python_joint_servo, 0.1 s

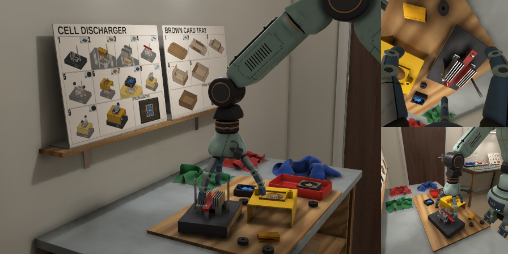R joints -3 28 97 0 47 -10, 497 32 106, -1 0 -100, 97 24 -1, 142, tips 0 -89 142, 77 44 143, -76 44 142. Torso joints 262. Base. Camera -24 1043 495, 52 -83 -20, -85 -53 -1
arm.servo_j([-0.060, 0.483, 1.694, -0.005, 0.825, -0.179])
arm.gripper.move(0.142)
arm.move_thumb(0.000, -0.089, 0.142)
arm.move_index(0.077, 0.044, 0.143)
arm.move_middle(-0.076, 0.044, 0.142)
torso.move(0.262)
base.move(0.000, 0.000, 0.000)

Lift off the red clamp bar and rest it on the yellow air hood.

arm.servo_j([-0.059, 0.507, 1.702, -0.005, 0.792, -0.179])
arm.move_index(0.077, 0.044, 0.142)
arm.move_middle(-0.077, 0.044, 0.142)
